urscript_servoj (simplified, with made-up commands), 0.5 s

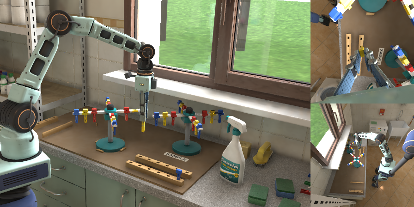R joints -17 27 -36 91 17 67 29, 531 -79 1126, 0 0 -100, 78 63 0, 13. Torso joints 430. Base. Camera -347 -1251 1695, 59 74 -33, 79 -61 4
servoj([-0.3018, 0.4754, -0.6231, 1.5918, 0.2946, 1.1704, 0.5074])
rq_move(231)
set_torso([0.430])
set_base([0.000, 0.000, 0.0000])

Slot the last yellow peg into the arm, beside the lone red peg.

servoj([-0.4016, 0.5387, -0.5349, 1.3296, 0.2742, 1.3476, 0.4122])
rq_move(255)
